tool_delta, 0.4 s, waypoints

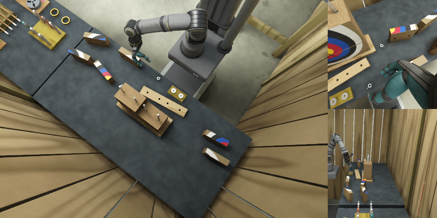R -102 1120 480, 65 64 -42, -70 71 -1, 55, tips 12 5 105, 18 72 106, 3 73 105. Base. Camera 1296, 0 98 19, 100 0 0

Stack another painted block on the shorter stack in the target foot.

R445541428461434471501t500500500i500500500m500500500 B500500500
